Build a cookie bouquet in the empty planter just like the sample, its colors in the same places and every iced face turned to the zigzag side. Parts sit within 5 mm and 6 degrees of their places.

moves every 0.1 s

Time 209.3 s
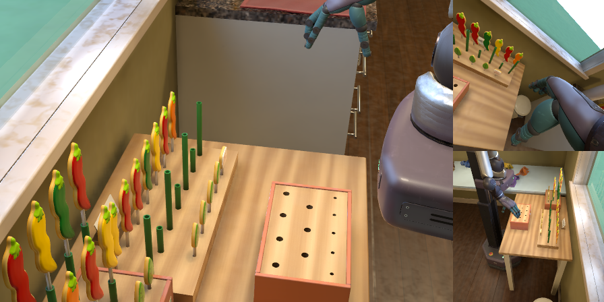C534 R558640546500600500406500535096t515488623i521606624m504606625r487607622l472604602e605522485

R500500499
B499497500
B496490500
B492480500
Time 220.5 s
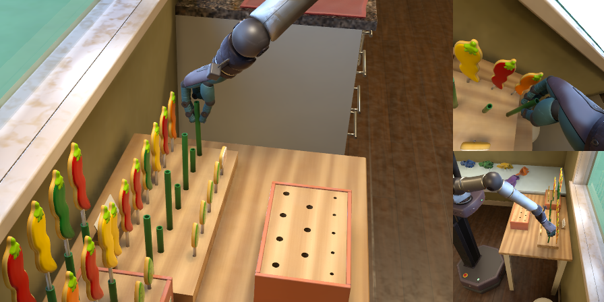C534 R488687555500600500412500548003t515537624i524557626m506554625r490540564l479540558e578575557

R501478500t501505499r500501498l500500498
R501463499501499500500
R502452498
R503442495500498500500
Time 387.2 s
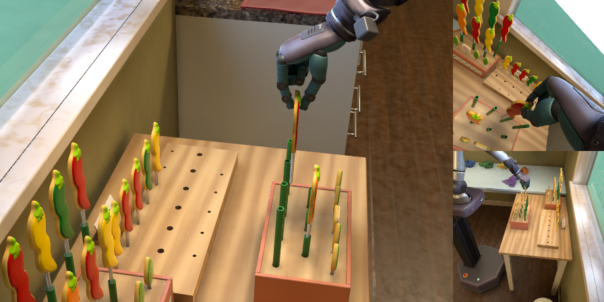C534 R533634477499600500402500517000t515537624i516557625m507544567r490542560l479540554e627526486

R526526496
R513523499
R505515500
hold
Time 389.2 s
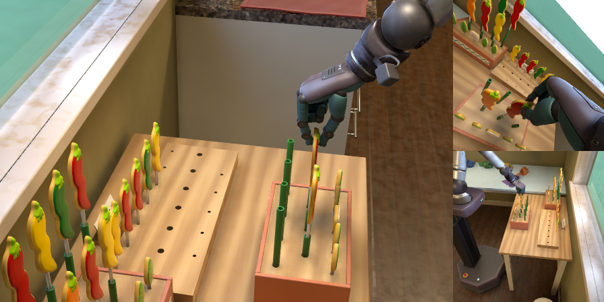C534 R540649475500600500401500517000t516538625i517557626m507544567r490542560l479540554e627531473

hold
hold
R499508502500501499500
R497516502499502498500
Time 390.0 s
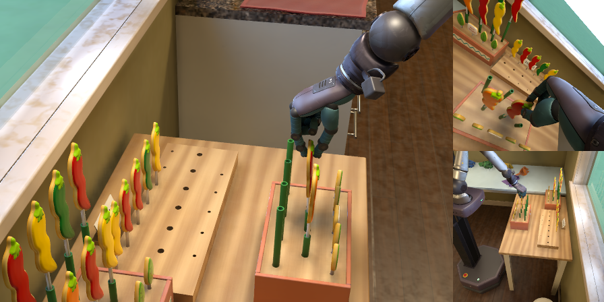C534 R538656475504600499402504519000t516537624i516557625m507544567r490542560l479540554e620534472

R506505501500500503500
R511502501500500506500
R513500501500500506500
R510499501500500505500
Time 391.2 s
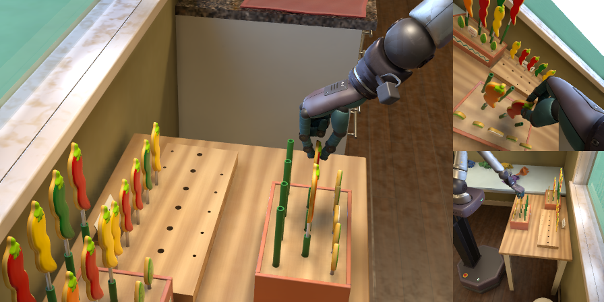C534 R541656475497600499402497519000t516537624i516557625m507544567r490542560l479540554e625536464

R501500501
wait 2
Rt500502499i500498499
Rt500499500i500500501
Rt500498500i500502500
Rt500496500i499504500
Rt500492500i499509499m500500502r500500502l500500501
Rr500498503l500500502
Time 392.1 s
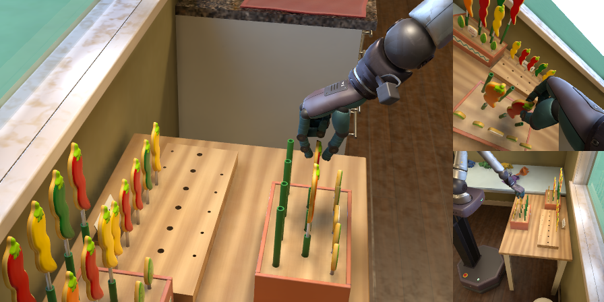C534 R541656475497600499402497519008t515531624i515563625m507544568r490541561l478540555e625537464

Ri500505500m499501503r500499505l500500503
Rm499500502r500499503
R501494500m500500502r500500502l500500502
R501484501m500500502r500500502
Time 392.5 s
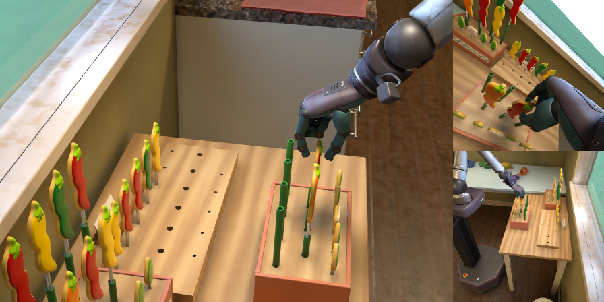C534 R541656475497600499402498519013t515528624i515567625m506544570r490540564l478540557e625536465

R501470501m500500502l500500501
R500456502m500500502
R493447507
R482446514501500499500m500500502l501499501
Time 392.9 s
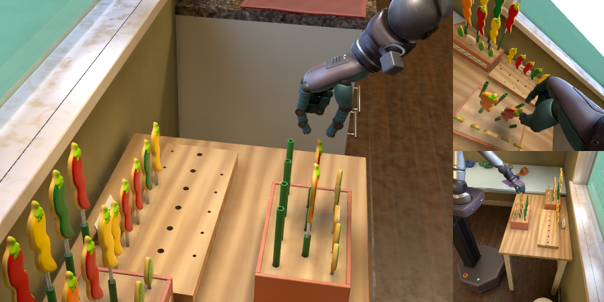C534 R540642476497600499402497519013t515528624i515567625m506544573r490540566l478540558e631529474

R467458524502500499500
R454477531503500499500m500499501
R446497536503500499500
R443511538503500499500
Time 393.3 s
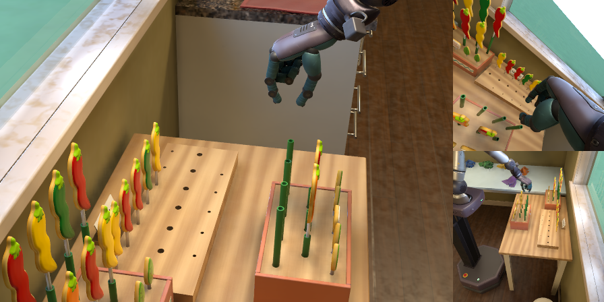C534 R529635484499600502402498519012t515528624i515567625m506544574r490540566l479539559e625527485

R442519540
R442522540502500500500
R443522541502500500500
R443522540502500500500
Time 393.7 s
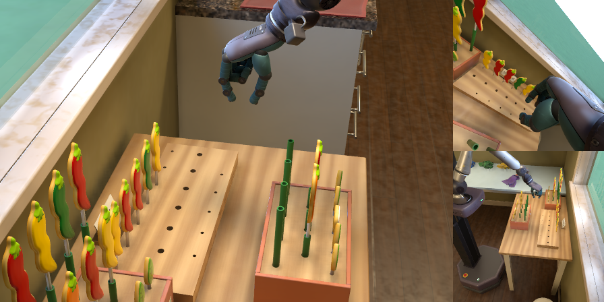C534 R507642498500600505402499519012t515528624i515566625m506543574r490540566l479539559e605533490

R443522540502501500500
R443523540502501500500
R443523540503500500500
R443522539503500500500
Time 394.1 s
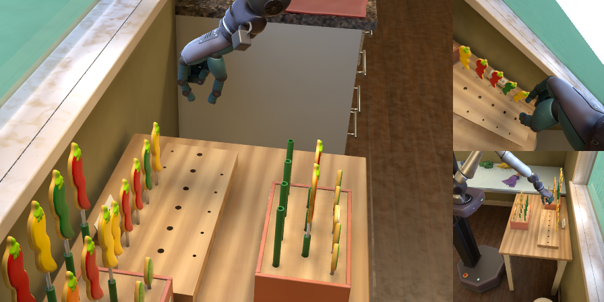C534 R489650511501600508402500519012t515528624i515566625m506543574r490540566l479539559e588543497

R444524539
R445527538502500500500
R452532533502500500500
R464535526502500500500
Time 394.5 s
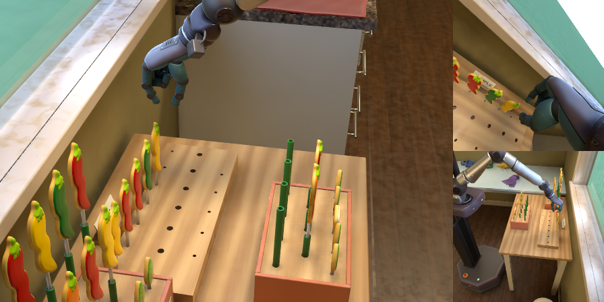C534 R471659523502599510402500519012t515528624i515566625m506543574r490540566l479539559e574557506

R477533516502500500500
R489528509
R496519504
hold
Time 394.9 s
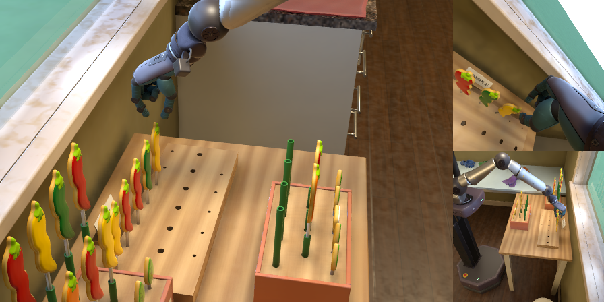C534 R467668526503599511402500519012t515528624i515566625m506543574r490540566l479539559e568567509

hold
hold
hold
R500503501
R500507502
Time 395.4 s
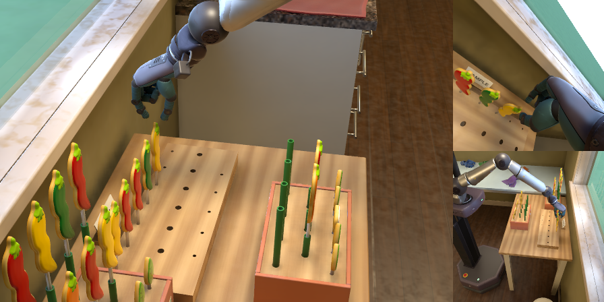C534 R467669526502599512402500519012t515528624i515566625m506543574r490540566l479539559e568568508

R500514502
R500519502
R500522501
R500521501
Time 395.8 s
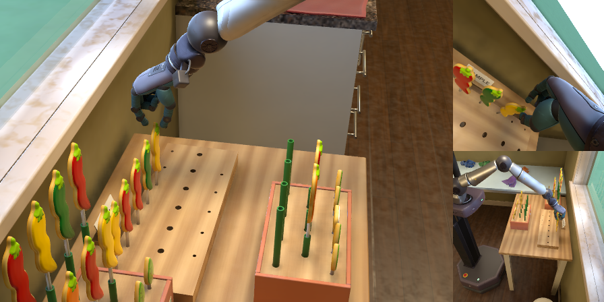C534 R466674526502599512402500519012t515528624i515566625m506543574r490540566l479539559e566572508

R501517500
R501511500
hold
hold
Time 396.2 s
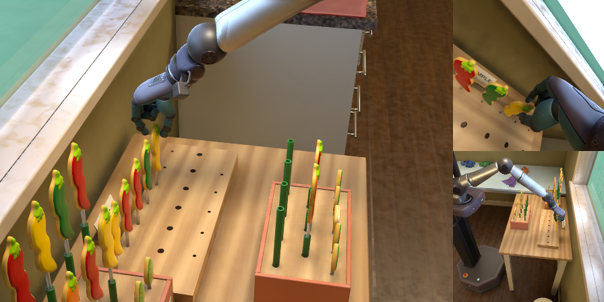C534 R466679526502599512402500519012t515528624i515566625m506543574r490540566l479539559e564575508

hold
R501499501
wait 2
Rt500504500i500495500
hold
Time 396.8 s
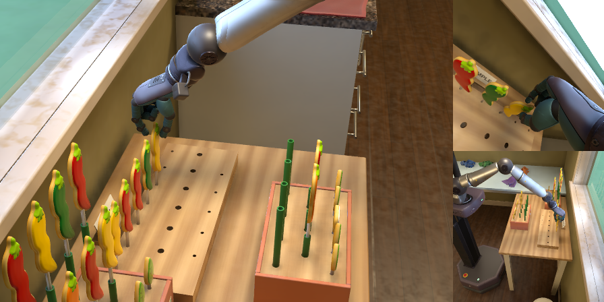C534 R466679526502599512402500519009t515530624i515564626m506543574r490540566l479539559e564576508

Rt500504500i500495500
Rt499503500i500495500
Rt499503500i500495500
Rt500504500i501494500
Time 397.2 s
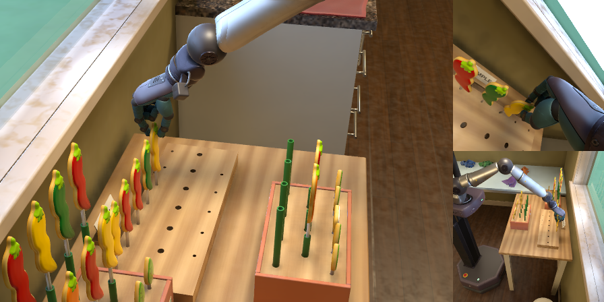C534 R466679526502599512402500519002t515534624i516558626m506543574r490540566l479539559e564576508

Rt500504500i501494500
Rt500504500i501494500
Rt500502499i500496498
Rt501507498i501493497m500500498r500500498l500500498
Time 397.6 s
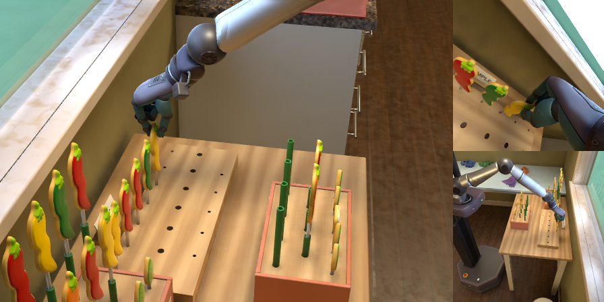C534 R466679526502599512402500519000t515534625i516555626m506543574r490540566l479539559e564575508

Rt501508497i501493496m500500497r500500497
Rt501509497i501492497m500500497r500500497l501500497
Rm500500497r500500497
Rt501508498m500500497r500500497l501501498
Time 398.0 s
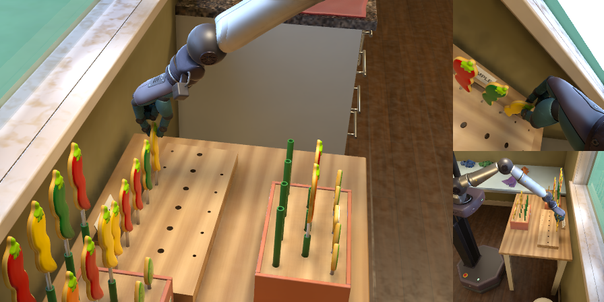C534 R466679526502599512402500519000t515536624i516555625m507544570r490540563l479539556e564576508

Rm500500497r500500497l500500498
hold
Rm500500497r500500497l500500498
hold
hold
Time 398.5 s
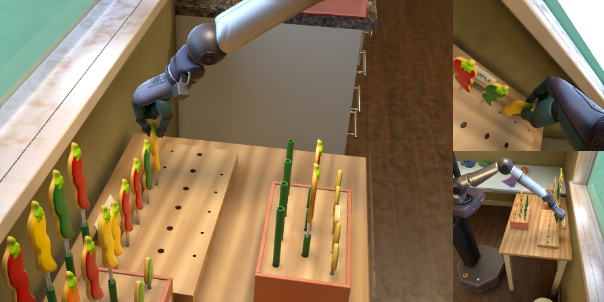C534 R466679526502599512402500519000t515536624i516555625m507544566r490540559l479540553e564576508

R502498501m500501498r500501499l500501499
hold
hold
Rm500500499r500501499l500501499
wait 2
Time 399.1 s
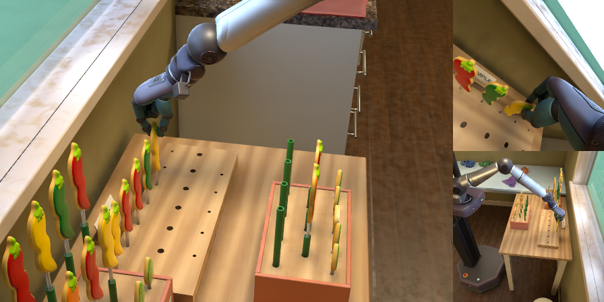C534 R466679527502599512402500519000t515536624i516555625m507545564r490541557l478542551e565575508

R501489500t501507498i501492498r499502499
R501478499t501506498i501493498r499501500
R501463499m500500501l501500501
R504452498i501494498r500500501l501499501
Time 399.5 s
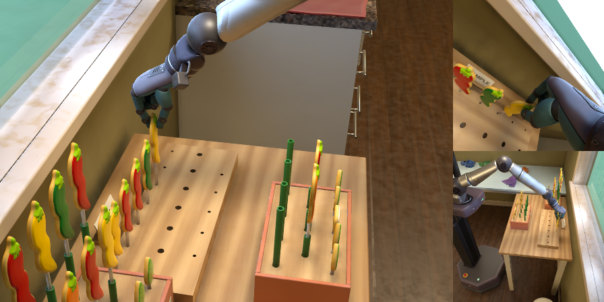C534 R466672526502599512402500519000t515535624i516555626m507545564r490542557l478542552e566572508

R510443496m500500502r500500501
R519440492t501506499r500500501l500499501
R531444485t501505499
R541451480r500500501l500500501
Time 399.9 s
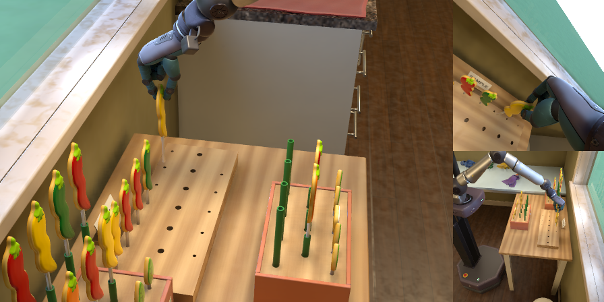C534 R472654523502599512402500519000t515535624i516555626m507545566r490542558l478540553e573559507

R551461475
R556470473500499499500
R560476472
R561478471
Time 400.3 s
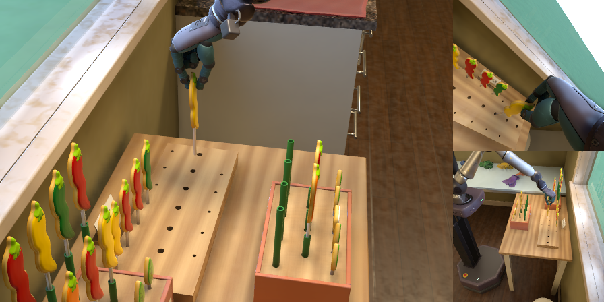C534 R487645515502599512402500518000t515535624i516555626m507545566r490542559l478541553e587544500

R561479471i501495498m500499501
R561479471
R561480471
R561480471
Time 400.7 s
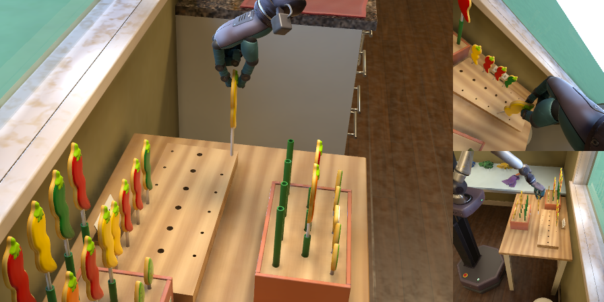C534 R506638505502599512402500518000t515535624i516555626m507544567r490542559l478541553e603533492

R562481471e556477492
R563482473
R565487476500499499500
R563495481
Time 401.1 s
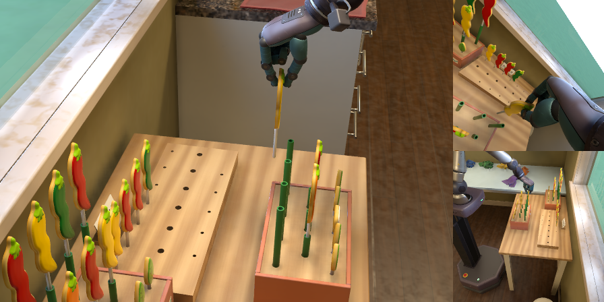C534 R528632495502599512402500518000t515535624i516555625m507544567r490542559l478541553e622526490

R552510487
R536522493l501500501
R520526497
R510523499
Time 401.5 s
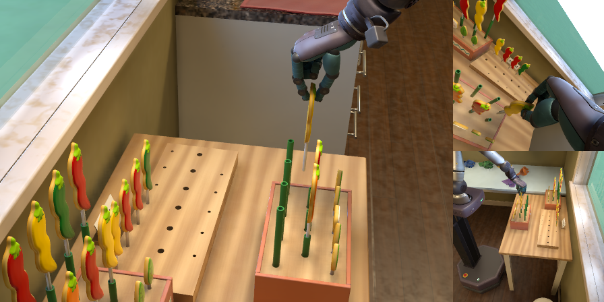C534 R539638492502599512402500517000t515535624i516555625m507544567r490542559l479541554e629525488

hold
R503507501500500500500
hold
hold
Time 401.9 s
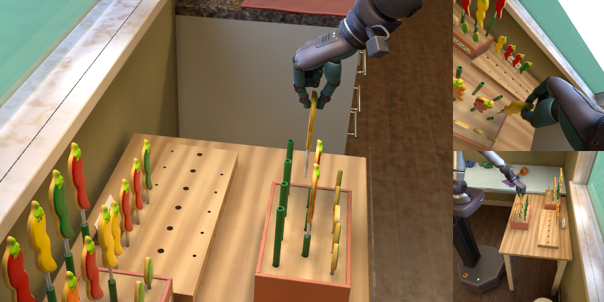C534 R540641492503599512401501517000t515535624i516555625m507544567r490542559l479541554e628526485

hold
hold
hold
R507504500
R513508499
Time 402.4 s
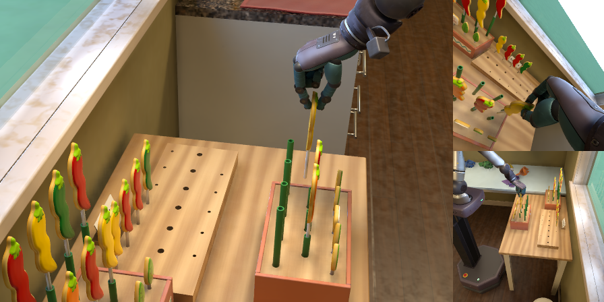C534 R540642492503599512401501517000t515535624i516555625m507544567r490542559l479541554e628526485

R515511499
R512512500
R507510500
R503509501
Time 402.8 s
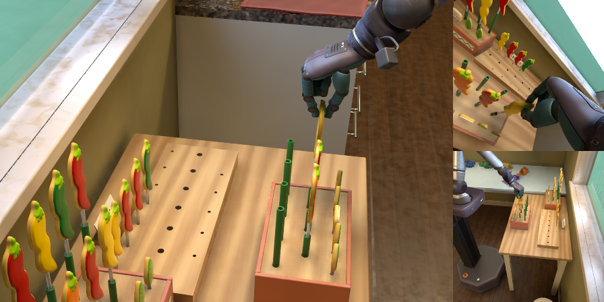C534 R544646491503599512401501517000t515535624i516555625m507544567r490542559l479541554e629527481

R501507501
R501506501t502506498
R501506501
R501506501
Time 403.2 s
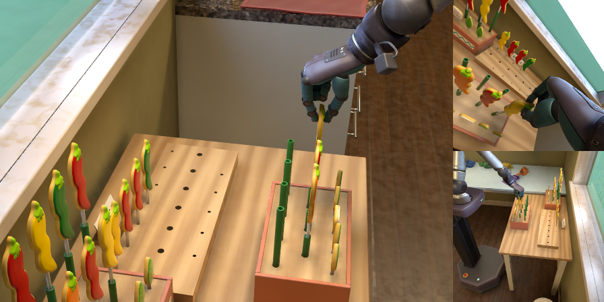C534 R544648491503599512401500517000t515536624i516555625m507544567r490542559l479541554e628529478

R501505501
hold
hold
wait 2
R501496501
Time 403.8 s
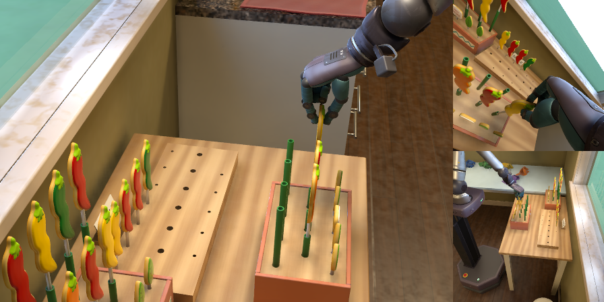C534 R544649491503599512401500517000t516536624i516555625m507544567r490542559l479541554e627529477

R501490501
R501484501
R500481501
R495485503
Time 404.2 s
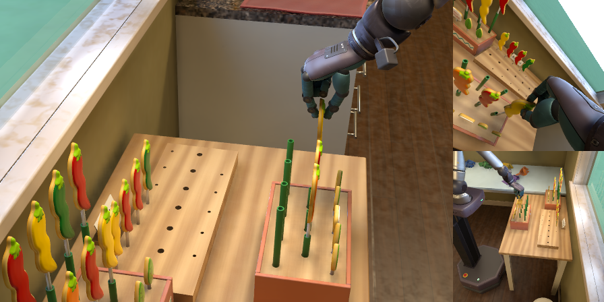C534 R544645491503599512401500517000t516536624i516555625m507544567r490542559l479541554e629527481

R490491505500500501500
R490496505
hold
R498499502
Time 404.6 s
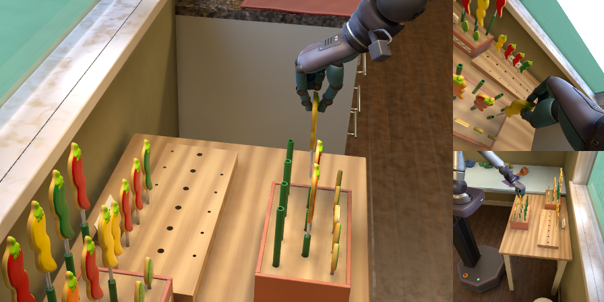C534 R541643493502599512401500517000t516536624i516555625m507544567r490542559l479541554e628527483

hold
hold
Rt500505499
hold
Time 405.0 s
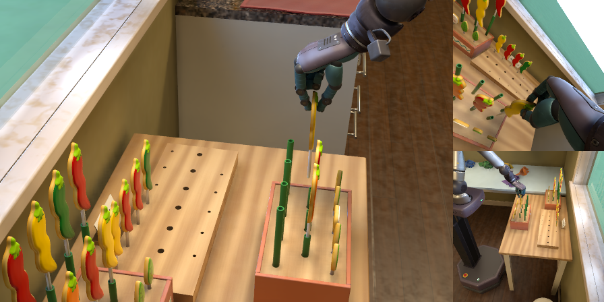C534 R540643493502599512401500517000t516535624i516555625m507544567r490542559l479541554e628527483

R503502500
R506506499
R508509498
R507510498
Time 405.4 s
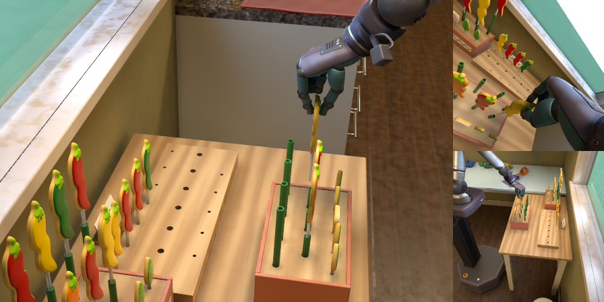C534 R542645492502599512401500517000t516535624i516555625m507544567r490542559l479541554e628527481

R505510499
R503509500
R502507501
R501506501
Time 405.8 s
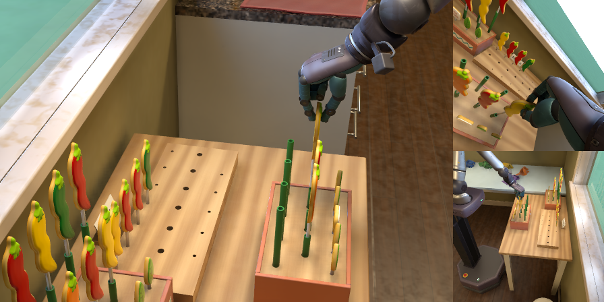C534 R542648492502599512401500517000t516535624i516555625m507544567r490542559l479541554e627529478

R501506501
R501506501
R501505501
hold
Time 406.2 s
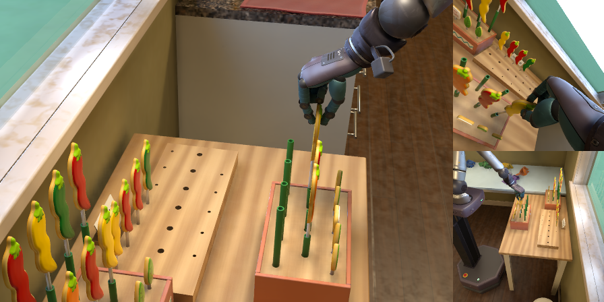C534 R542649492502599512401500517000t515535624i516555625m507544567r490542559l479541554e626530476

R501503501
hold
hold
hold
R501495501t500508498i501494499
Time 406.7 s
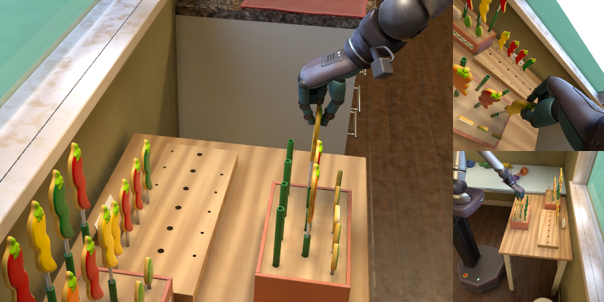C534 R542650492502599512401500517000t515535624i516555625m507544566r490542559l479541554e626530475

R501489501t500511496i501491497m500501499r500500499l500500499
R501482501m500501498r500500498l500501498
R501479501i502489496r500501497
R501483501m500500498l500501498
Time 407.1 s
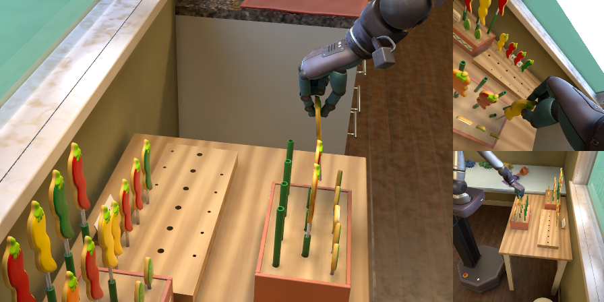C534 R542645492502599512401500517000t515537624i516555626m507545565r490543557l478542552e628528480

Rm500500498
hold
R501498500
hold
hold
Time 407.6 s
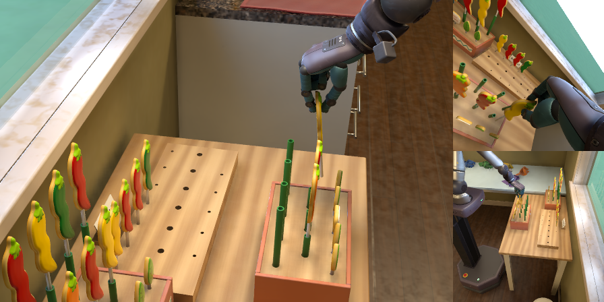C534 R542643492502599512401500517000t515537624i517555626m507545563r490543556l478542551e630527482

R498498500
R496497500t502509498i501491497r500500499
R496498500499499500500
R498498500t502508498
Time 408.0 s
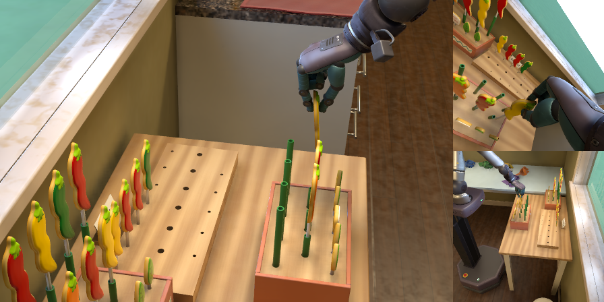C534 R541643491502599512401500517000t515537624i516555626m507545563r490543556l478542551e629527483

Ri501491497
R500499500500500500500r500500501
Rm500500501
Ri501492498
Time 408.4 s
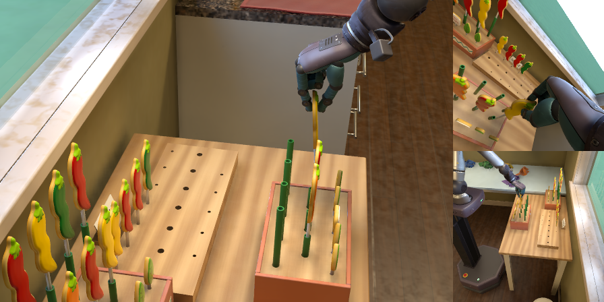C534 R541642491502599512401500516000t515536624i516555626m507545563r490543557l478542551e628526483

hold
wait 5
R501500501
hold
hold
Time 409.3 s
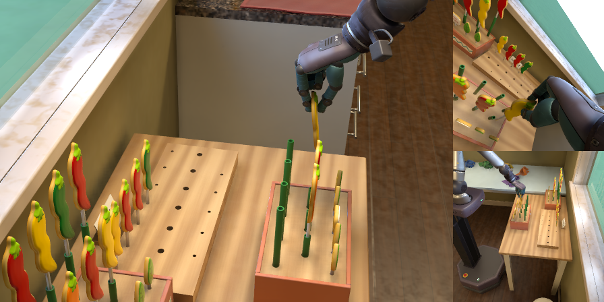C534 R541643491502599512401500517000t515536624i516555626m507545564r490543557l478542551e628527483

R504505502499500504500
R507509503498500508500
R507511502498500509500
R506509501498500508500
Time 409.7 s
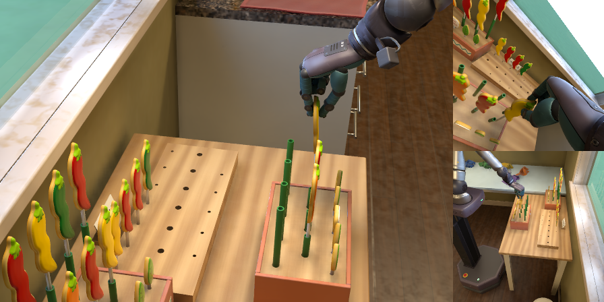C534 R542645492496599510402495517000t515536624i516555626m507545564r490543557l478542551e630529475

R503507501
R502505502
hold
Rt500507498l501499501
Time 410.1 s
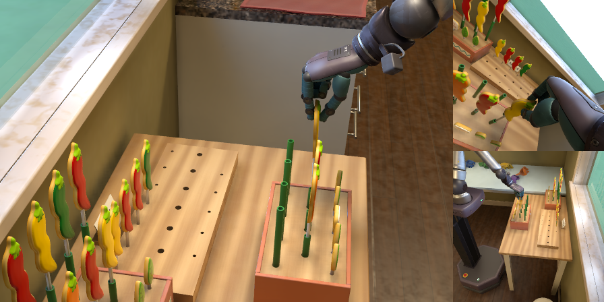C534 R542647492492599509402491517000t515536624i516555626m507545564r490543557l478542551e631533468

hold
hold
R500500500
R500501500
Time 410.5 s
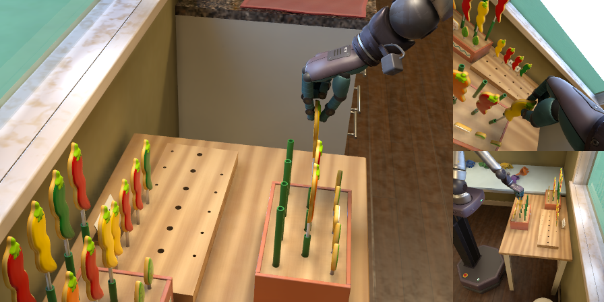C534 R542647492492599509402491517000t515536624i516555626m507545564r490543557l479541552e631533468

R500502500
R501503501
R501504501
R501504501
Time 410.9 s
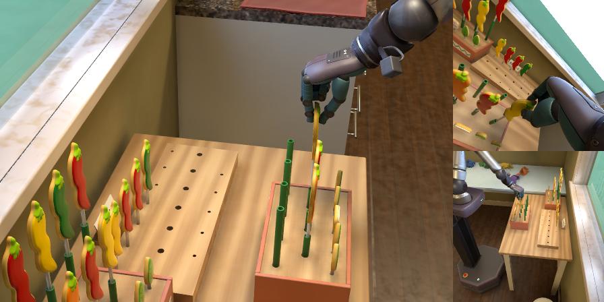C534 R542648492492599509402491517000t515536624i516555626m507545564r490543557l479541552e630534466

R501505501
R501506501
hold
hold
